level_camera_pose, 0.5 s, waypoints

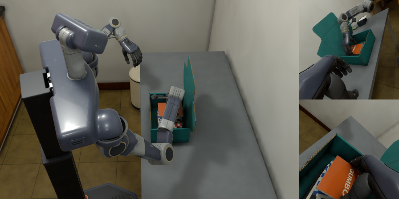R 102 1164 1149, 1 100 0, -3 0 100, 96, tips 15 -8 124, 21 103 125, 4 104 126, -12 103 122, -28 99 105. L -106 1043 1392, 15 98 -15, -69 21 69, 47, tips 15 -16 125, 21 -77 126, 4 -78 125, -13 -78 122, -28 -80 109. Base. Camera 2044, 0 69 72, 100 0 0
R525791537501600500497500600096t500500500i500500500m500500500r500500500l500500500 L473761598515598485431521569047t500500500i500500500m500500500r500500500l500500500 B500500500

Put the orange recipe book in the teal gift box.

R525794536501600500497500600081t500522503i499486503m500495500r501494501 L473761598515598485431521569046t499500500
